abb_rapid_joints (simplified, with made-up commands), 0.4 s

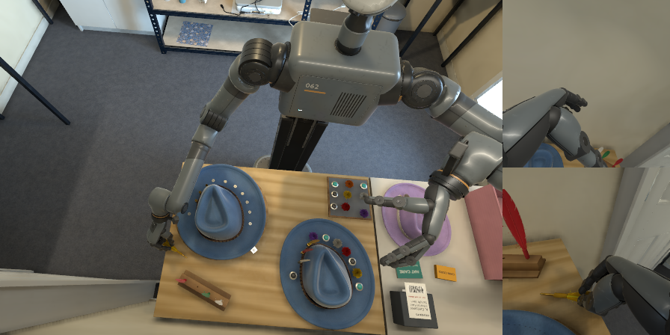R joints 1 28 4 73 36 -37 36, 546 -479 865, 25 41 -88, 76 -65 -9, 0, tips 18 38 123, 24 54 125, 6 44 68, -13 41 60. L joints 40 73 -6 124 -102 62 -87, 499 76 1443, 20 -83 -52, -96 -27 5, 96, tips 17 13 122, 29 -106 123, 6 -107 125, -18 -107 121. Torso joints 852. Base. Camera 631 -178 1963, -39 -2 -92, -15 99 4
T_ROB_R: MoveAbsJ [0.9,28.3,4.2,72.8,35.6,-37.0,35.7], v10, fine, tool0;
T_ROB_R: g_MoveTo 0.0;
T_ROB_R: Set_thumb [17.8,37.8,123.4];
T_ROB_R: Set_index [24.1,54.0,124.8];
T_ROB_R: Set_middle [5.6,43.6,68.1];
T_ROB_R: Set_ring [-13.3,41.2,60.4];
T_ROB_L: MoveAbsJ [40.5,72.6,-6.2,124.1,-101.6,62.4,-86.6], v10, fine, tool0;
T_ROB_L: g_MoveTo 96.0;
T_ROB_L: Set_thumb [16.8,12.7,122.0];
T_ROB_L: Set_index [29.1,-106.0,123.5];
T_ROB_L: Set_middle [5.6,-106.9,124.6];
T_ROB_L: Set_ring [-18.0,-107.0,121.0];
Set_torso [851.7];
Set_base [0.0,0.0,0.0];

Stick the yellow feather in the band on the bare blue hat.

T_ROB_R: MoveAbsJ [-1.2,26.3,6.0,75.0,30.2,-37.4,40.2], v40, fine, tool0;
T_ROB_R: Set_thumb [17.2,40.0,122.7];
T_ROB_R: Set_index [23.2,49.6,123.1];
T_ROB_R: Set_middle [5.6,43.6,68.9];
T_ROB_R: Set_ring [-13.3,41.2,60.3];
T_ROB_L: MoveAbsJ [40.6,72.6,-6.3,124.0,-101.7,62.4,-86.5], v10, fine, tool0;
